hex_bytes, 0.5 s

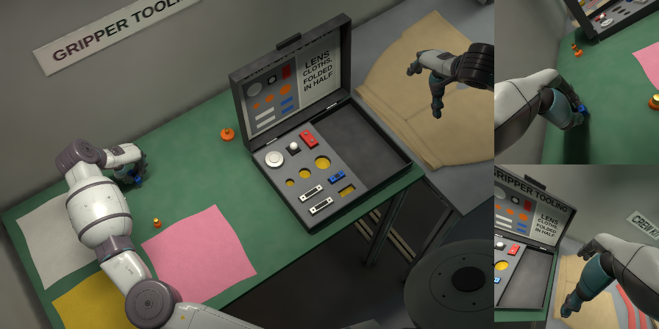R 415 1162 867, 0 100 0, -27 0 96, 119, tips 21 -14 152, 30 130 154, 6 130 155. L -402 1440 785, 0 100 0, -68 0 -73, 13, tips 21 -42 153, 30 -74 155, 6 -76 154. Base. Camera 1490, -4 87 49, 100 4 0

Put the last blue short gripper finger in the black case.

800800800800800800000800800800800800800800800800B2266F5D480F80A566FF5800800800800800800800800800800800800
